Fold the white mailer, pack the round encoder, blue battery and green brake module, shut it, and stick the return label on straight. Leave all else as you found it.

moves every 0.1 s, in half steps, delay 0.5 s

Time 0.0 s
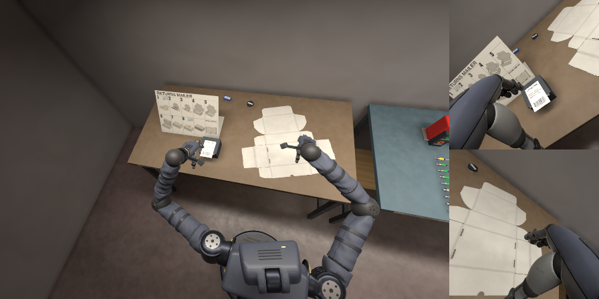C562 R568732362500600500529500596096t515488623i521606624m504606625r487607622l472604602e616716287 L441724356500600500471500404096t515512623i521394624m504394625r487393622l472396602e396739303

hold
B496500497
B486500488
B473501475
R502494489 L502494491 B461501464
B451502456
B444503450
B440503447
B440503449
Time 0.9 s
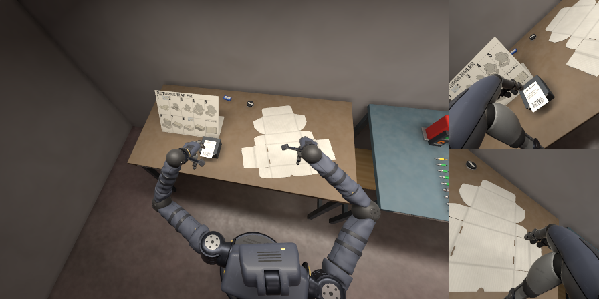C562 R570733358500600499531501595096t515488623i521606624m504606625r487607622l472604602e616716283 L444725355500600499469499405096t515512623i521394624m504394625r487393622l472396602e397739302

B443503450
R500500500 B449502456
B459501465
B470501474
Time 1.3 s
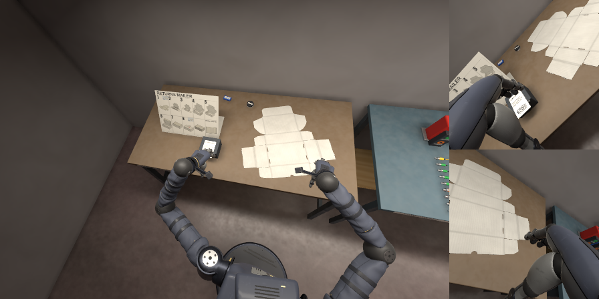C562 R582732325500600500545500589096t515488623i521606624m504606625r487607622l472604602e616716249 L456724341500600500455500411096t515512623i521394624m504394625r487393622l472396602e402739297

R500504508 B483501484
L501504506 B498500493
B513500487
R504504507 B528500471
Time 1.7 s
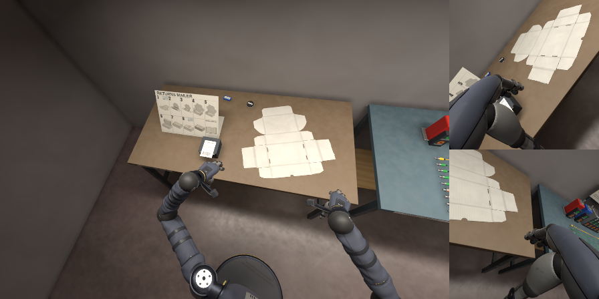C562 R587732291500600500557500582096t515488623i521606624m504606625r487607622l472604602e610716210 L465724325500600500443500418096t515512623i521394624m504394625r487393622l472396602e406739290

R509504504 B541499455
L513502504 B550498443
R510504500 B555497437
B557497437
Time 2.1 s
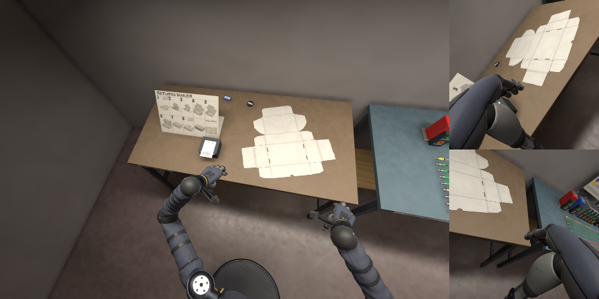C562 R588732282500600500561500579096t515488623i521606624m504606625r487607622l472604602e607716196 L468724322500600500439500420096t515512623i521394624m504394625r487393622l472396602e407739287

B554497442
B546498450
B535498462
B522499476
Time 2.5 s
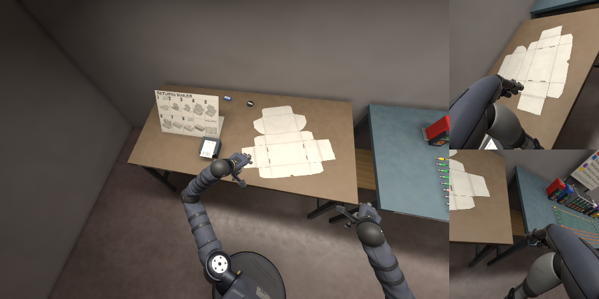C562 R616732282500600500571500570096t515488623i521606624m504606625r487607622l472604602e620716194 L503725338500600500429500430096t515512623i521394624m504394625r487393622l472396602e432739309

R491494496 L491496496 B510499493
R490494500 L487496496 B511500510
B524500525
R502504508 L502504508 B539501536
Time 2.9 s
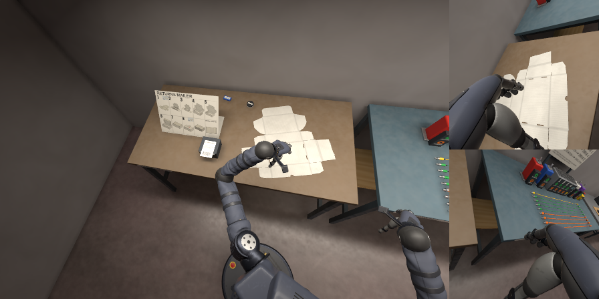C562 R649733275499600500582501557096t515488623i521606624m504606625r487607622l472604602e638716187 L546725349499600499418499443096t515512623i521394624m504394625r487393622l472396602e473739333

L513508512 B549501543
B555502548
R498498500 B555502550
B551502546
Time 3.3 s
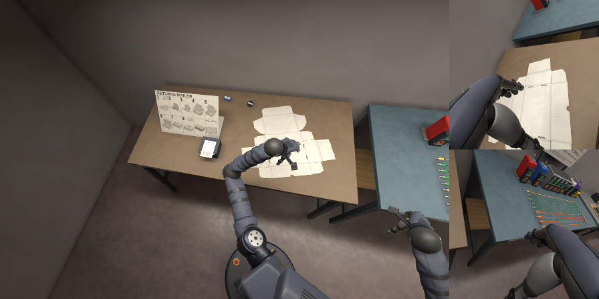C562 R653731277500600501582499557096t515488623i521606624m504606625r487607622l472604602e643716188 L551723351500600500418500443096t515512623i521394624m504394625r487393622l472396602e484739339

B542501538
B530501527
B515500514
R498494490 L498496492 B504500507
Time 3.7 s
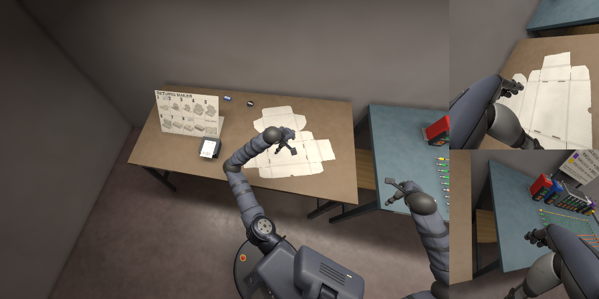C562 R661733309500600500574500567096t515488623i521606624m504606625r487607622l472604602e660716216 L549724369500600500426499433096t515512623i521394624m504394625r487393622l472396602e483739345

B499500514
R497496496 L497496495 B499500530
R497502505 B500500545
L495504505 B500500557
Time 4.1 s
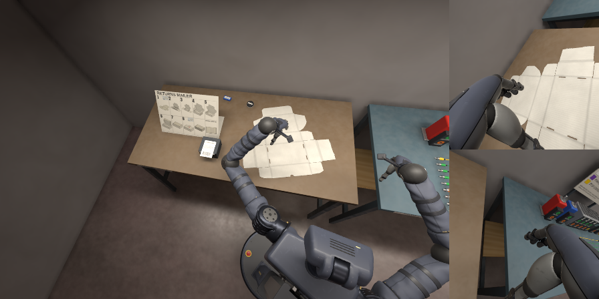C562 R662733333500600499567501574096t515488623i521606624m504606625r487607622l472604602e673716244 L545725382500600499433499426096t515512623i521394624m504394625r487393622l472396602e481739351

R496500503 B500500565
B500500570
B500500571
R500500500 B500500569
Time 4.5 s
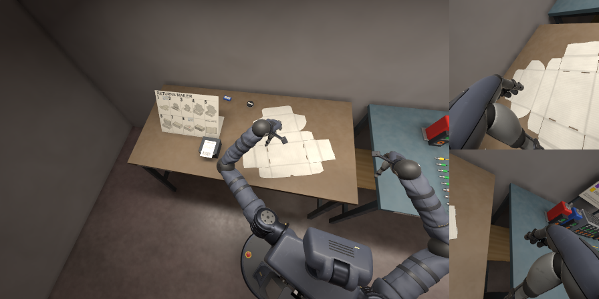C562 R655732339500600500562500579096t515488623i521606624m504606625r487607622l472604602e672716251 L535724379500600500438500421096t515512623i521394624m504394625r487393622l472396602e475739348

B500500564
B500500555
B500500544
R504500497 B500500531
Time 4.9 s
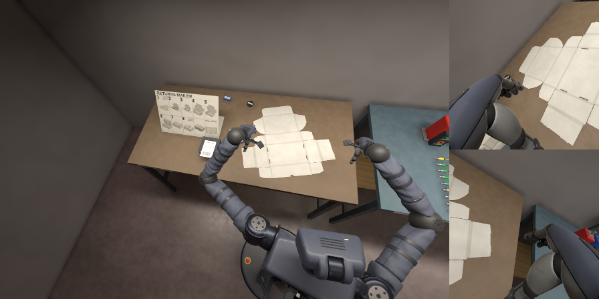C562 R630732358500600500545500590096t515488623i521606624m504606625r487607622l472604602e666716274 L504724374500600500456500410096t515512623i521394624m504394625r487393622l472396602e453739331

L504498501 B500500517
R506502499 L507500503
L504500501
hold
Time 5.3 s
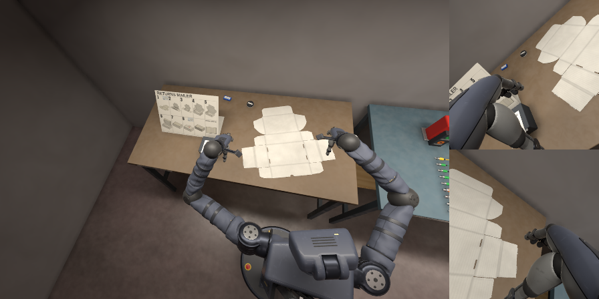C562 R604732371500600500527500596096t515488623i521606624m504606625r487607622l472604602e654716296 L477725363500600500473500404096t515512623i521394624m504394625r487393622l472396602e435739310

R500498500
hold
hold
hold
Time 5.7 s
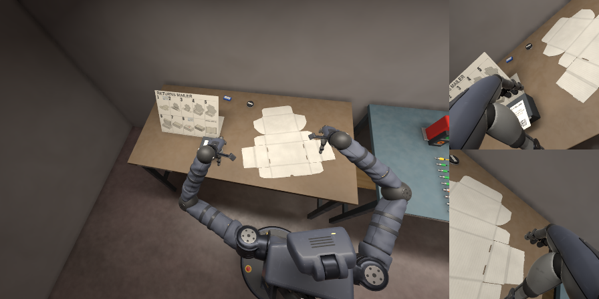C562 R598732373500600500523500597096t515488623i521606624m504606625r487607622l472604602e650716302 L472725359500600500477500403096t515512623i521394624m504394625r487393622l472396602e430739303

hold
R500494500e500494500 L500494500e500494500
R500482500e500482500 L500482500e500482500
R500470498e500470500 L500470500e500470500
R500460498e500462500 L502460498e500462502
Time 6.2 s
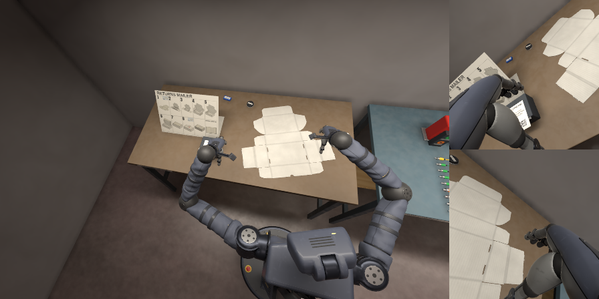C562 R598732373500600500523500597096t515488623i521606624m504606625r487607622l472604602e650716302 L472724360500600500477500403096t515512623i521394624m504394625r487393622l472396602e430739303

R500450500e498454500 L502450498e505456507
R500448500e498452500 L500448500e505454507
R500452500e500454500 L500452500e502454502
R500454500e500456500 L500454500e500454500
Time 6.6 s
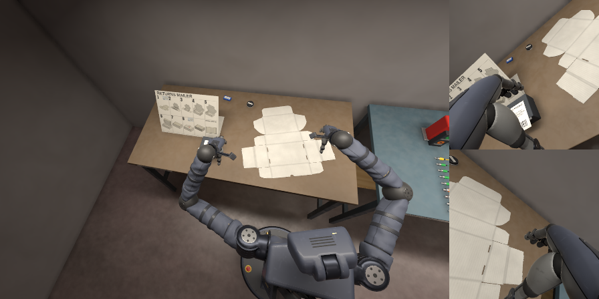C562 R598730373500600500523500597096t515488623i521606624m504606625r487607622l472604602e650714302 L472723360500600500477500403096t515512623i521394624m504394625r487393622l472396602e430737303

R500456500e500456500 L500456500e500456498
R502456500e500456500 L500456500e500456500
R502460500e502460500 L500460498e498458498
R500458498e500458500 L500458498e500458500
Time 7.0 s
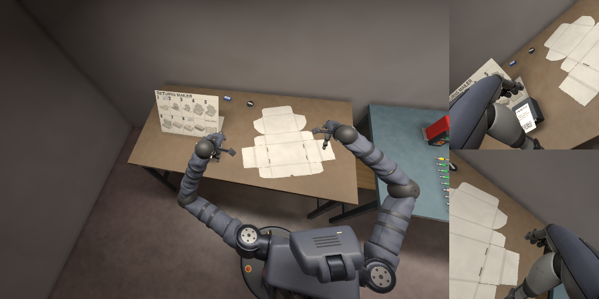C562 R598720373500600500523500597096t515488623i521606624m504606625r487607622l472604602e650704302 L472712360500600500477500403096t515512623i521394624m504394625r487393622l472396602e431728305

R500460498e500458500 L500458500e500458500
R500462500e500460500 L500460500e500460498
R500460500e500460500 L500460500e500460500
R500458500e500460500 L500460500e500460500
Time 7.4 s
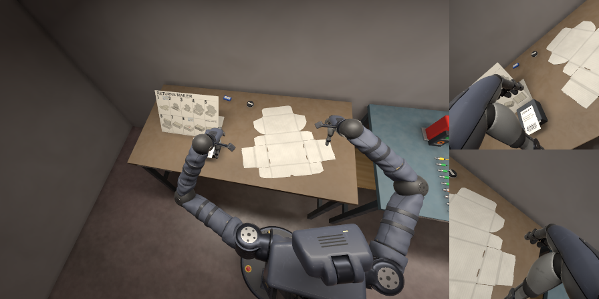C562 R598710373500600500523500597096t515488623i521606624m504606625r487607622l472604602e650694302 L472702360500600500477500403096t515512623i521394624m504394625r487393622l472396602e431718305

R500460500e500460500 L500460500e500460498
R500466500e502462500 L502464500e497460495
R500474500e504468499 L502474500e494466489
R502486500 L500486498e494482491
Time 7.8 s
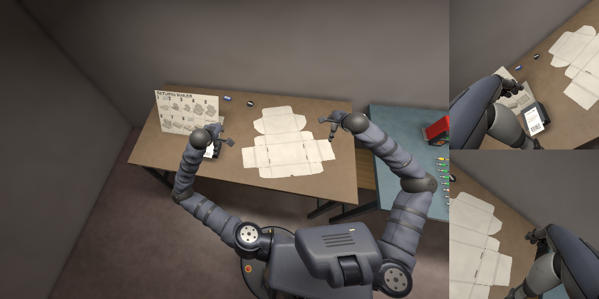C562 R598701373500600500523500597096t515488623i521606624m504606625r487607622l472604602e650685302 L472693359500600500477500403096t515512623i521394624m504394625r487393622l472396602e431708304

hold
hold
hold
hold
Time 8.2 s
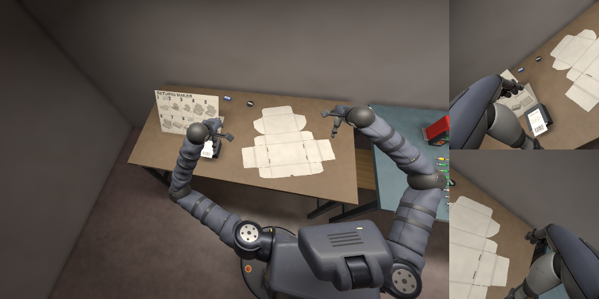C562 R598692373500600500523500597096t515488623i521606624m504606625r487607622l472604602e650676302 L472684360500600500477500403096t515512623i521394624m504394625r487393622l472396602e431699304

R500498498
B498500500
B494500500
R500498498 B492500500
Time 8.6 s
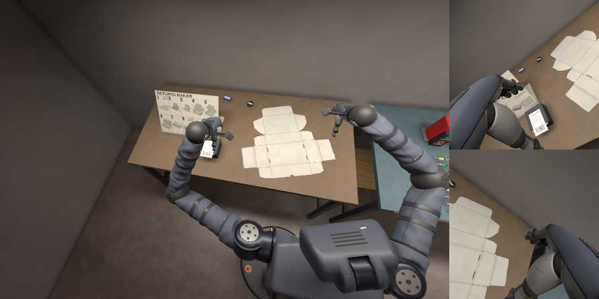C562 R598691373500600500523500597096t515488623i521606624m504606625r487607622l472604602e650674302 L472683359500600500477500403096t515512623i521394624m504394625r487393622l472396602e430697303

hold
L500498498
hold
hold
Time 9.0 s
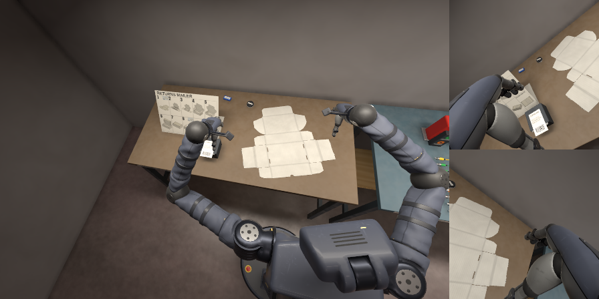C562 R598690373500600500523500597096t515488623i521606624m504606625r487607622l472604602e650674301 L472683359500600500477500403096t515512623i521394624m504394625r487393622l472396602e430697303

hold
hold
hold
R500500498
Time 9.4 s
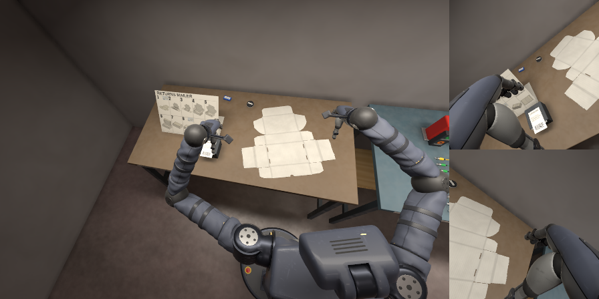C562 R597690370500600500523500597096t515488623i521606624m504606625r487607622l472604602e650674299 L471682356500600500477500403096t515512623i521394624m504394625r487393622l472396602e430697301

R496508501499500506500
R488518500497498515500
R479526498495496524500e513520495
R472532493492496532500e515524495
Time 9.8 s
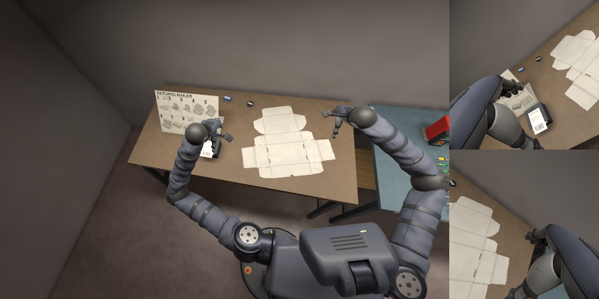C562 R598690371500600500523500597096t515488623i521606624m504606625r487607622l472604602e650674300 L472683357500600500477500403096t515512623i521394624m504394625r487393622l472396602e430697301

R463536489490498541500e521538492
R456538486488498551500e523550491
R451536481486500560500e529556484
R451530477481504569500e531562480
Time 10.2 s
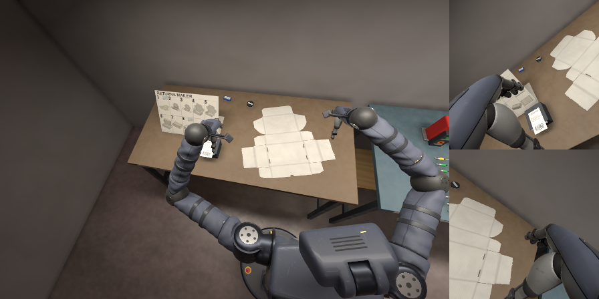C562 R596692371495600499522502597096t515488623i521606624m504606625r487607622l472604602e650676300 L472683357500600500477500403096t515512623i521394624m504394625r487393622l472396602e430697301

R452518473475508578500e533568473
R459504469470512586500e534572467
R472488471463518591500e533576461
R490476480456524597500e533576453
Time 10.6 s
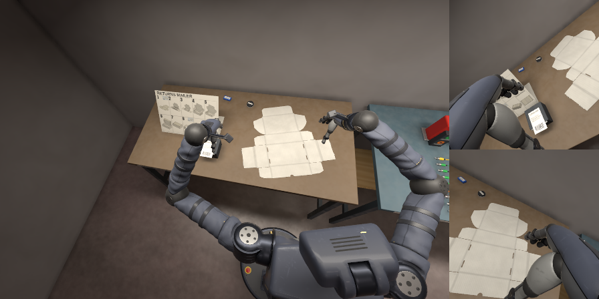C562 R587700368465593491517516597096t515488623i521606624m504606625r487607622l472604602e655684298 L471683357500600500477500403096t515512623i521394624m504394625r487393622l472396602e430697301

R512468489451528600500e532578445
R540464498445532603500e534574434
R569468509438536606500e532568426
R598480519433540605500e529564421
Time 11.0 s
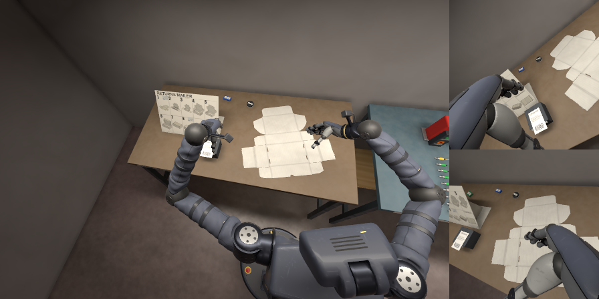C562 R574703362419556481506540591096t515488623i521606624m504606625r487607622l472604602e661698293 L472683357500600500477500403096t515512623i521394624m504394625r487393622l472396602e430697301

R624502526429542606500e526558415
R644530528425544605500e525548411
R656562526425546603500e523538410
R660594513424548599500
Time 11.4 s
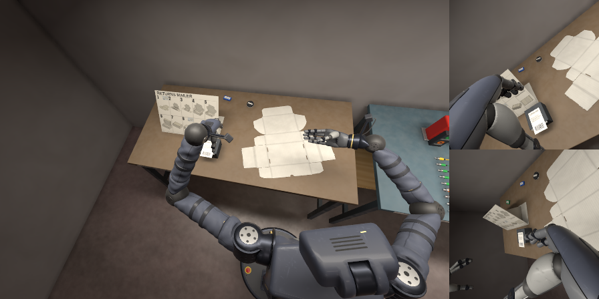C562 R576693360402480494482568571096t515488623i521606624m504606625r487607622l472604602e669714281 L471683357500600500477500403096t515512623i521394624m504394625r487393622l472396602e430697301

R656622495423550595500
R646642475424552591500
R628652456427554586500
R605646444434554587500
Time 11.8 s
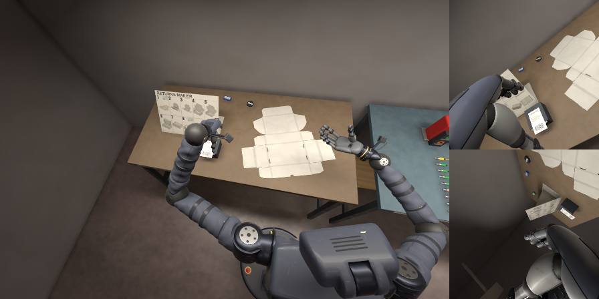C562 R604691367450428548443569544096t515488623i521606624m504606625r487607622l472604602e675726262 L472683357500600500477500403096t515512623i521394624m504394625r487393622l472396602e430697301

R577628446441554591500e494518458
R547604458450556598500
R517580474464556603500
R495558487473552601500
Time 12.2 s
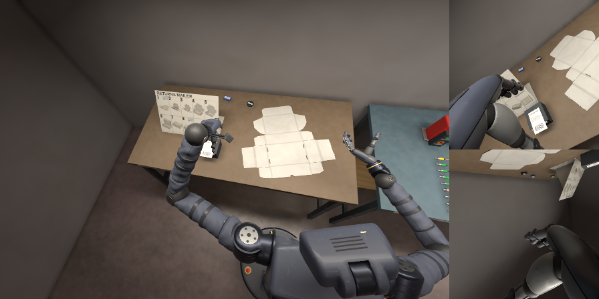C562 R641718369522461589417540539096t515488623i521606624m504606625r487607622l472604602e680730243 L472683357500600500477500403096t515512623i521394624m504394625r487393622l472396602e430697301

R480546490478546594500e455556519
R472536491478540584500e453554520
R469532488480534573500e458544516
R469524488482530563500e464536513
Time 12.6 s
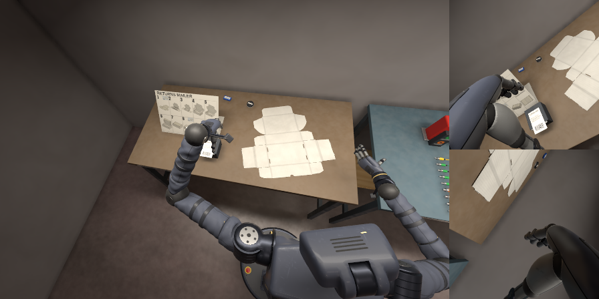C562 R660749357560532573422504562096t515488623i521606624m504606625r487607622l472604602e679733233 L472683357500600500477500403096t515512623i521394624m504394625r487393622l472396602e430697301

R471518489484524554500e470528512
R474514491488518543500e475522509
R480510492490512531500e481516506
R487506495494508520500
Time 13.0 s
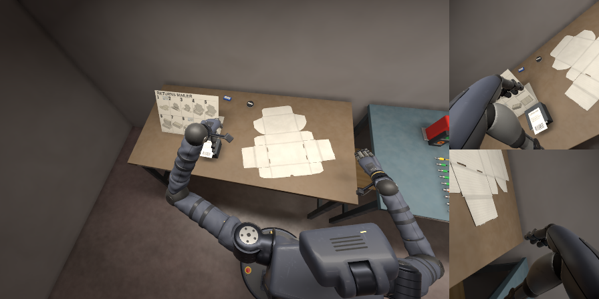C562 R656762353538582543459473587096t515488623i521606624m504606625r487607622l472604602e670745237 L472683357500600500477500403096t515512623i521394624m504394625r487393622l472396602e430697301

R494502499496504509500
hold
R500498500
hold
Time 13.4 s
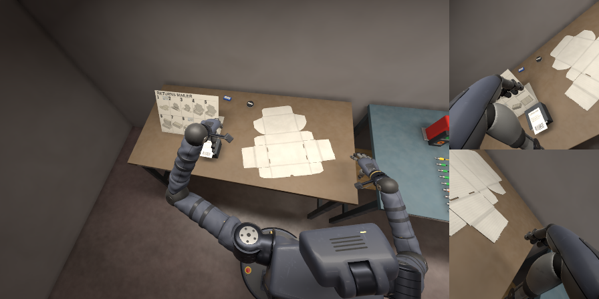C562 R648767350506596528488473596096t515488623i521606624m504606625r487607622l472604602e663752239 L472683357500600500477500403096t515512623i521394624m504394625r487393622l472396602e430697301

hold
R473500548496500499500 L531540522498496500500e494494491
R448502596490500500500 L560582547498494500500e497502495
R439502612485500499500 L567598558496494501500e511520514
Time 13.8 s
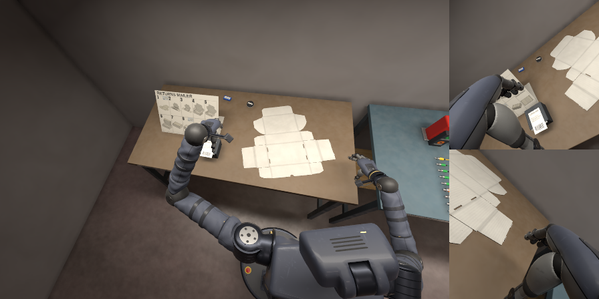C562 R646768349498597524494476597096t515488623i521606624m504606625r487607622l472604602e661753240 L472683357500600500477500403096t515512623i521394624m504394625r487393622l472396602e430697301

R442504606485500499500 L566598556496494499500
R446502595485500499500 L563592549498492498500
R451504581487500498500 L559586541498492500500
R457504572487500498500 L557584538498492500500
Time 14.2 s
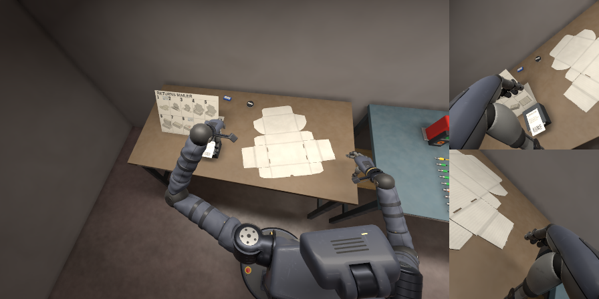C562 R642768355498598522494478597096t515488623i521606624m504606625r487607622l472604602e659753244 L476688360500600499479499402096t515512623i521394624m504394625r487393622l472396602e429697300

R461508569487500498500 L553586538498492500500
R466512562487500498500 L548584537498492500500
R472512553487500498500 L544582536498492498500
R478512541487500498500 L541580531498494498500
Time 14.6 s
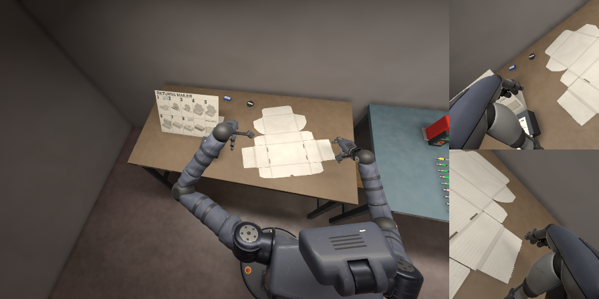C562 R630769377499600510494490599096t515488623i521606624m504606625r487607622l472604602e648750271 L490709372500600496484496401096t515512623i521394624m504394625r487393622l472396602e434703305

R482514532487500498500 L538578525498494500500
R488516523487500498500 L533578524498492500500
R493518514487500498500 L529576523498492500500
R497530507 L524576520496492501500
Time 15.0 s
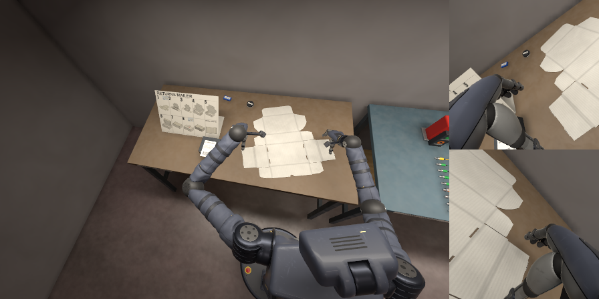C562 R622772391500600499494501600096t515488623i521606624m504606625r487607622l472604602e637741289 L502728381500600493490493401096t515512623i521394624m504394625r487393622l472396602e442712312

R498540502 L522574516498492500500
R502530498 L519574513498494500500
R502508498500500500500 L515572511498494500500
L510572508498492500500
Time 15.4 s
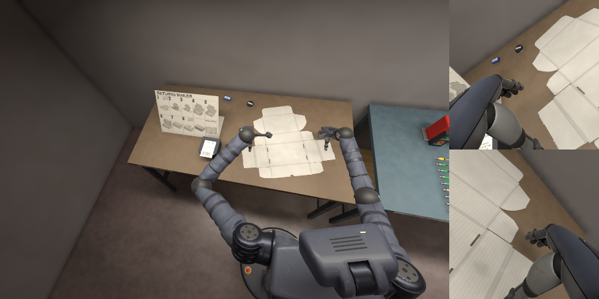C562 R618775397500599488494512599096t515488623i521606624m504606625r487607622l472604602e629730299 L509746386500600491496491400096t515512623i521394624m504394625r487393622l472396602e449720315

L507570505498492500500
L505568503498494500500
L500562502
R500500500 L500536500
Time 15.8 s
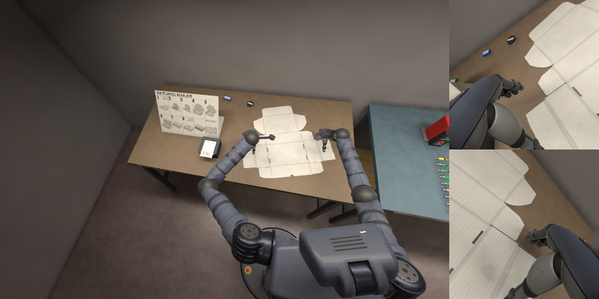C562 R618782398501599486494514599096t515488623i521606624m504606625r487607622l472604602e625729301 L514763390500599488501488401096t515512623i521394624m504394625r487393622l472396602e456727316

L500510498
hold
hold
L500500500
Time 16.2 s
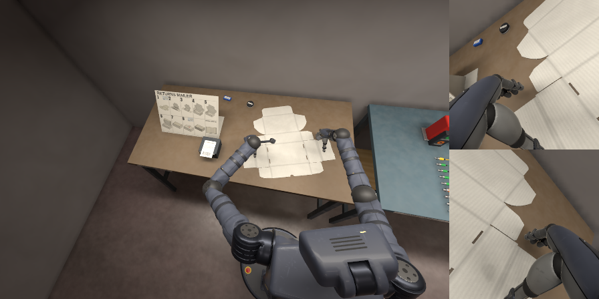C562 R618782398501599486494514599096t515488623i521606624m504606625r487607622l472604602e626729301 L515778391501599486506486401096t515512623i521394624m504394625r487393622l472396602e460733315

hold
R500512500 L500512500
R500534500 L504534501
R500544500 L505542503
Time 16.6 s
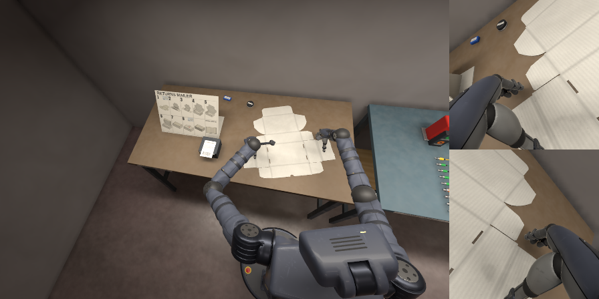C562 R618782398501599486494514599096t515488623i521606624m504606625r487607622l472604602e625729301 L515781391501599487506487401096t515512623i521394624m504394625r487393622l472396602e460734314

R498534500 L504534501
R500520492500502500500 L505520493500502500500
R502508479 L506508480500504500500
R505504466500504500500 L509500474500506500500
R507504464 L511500471500506500500
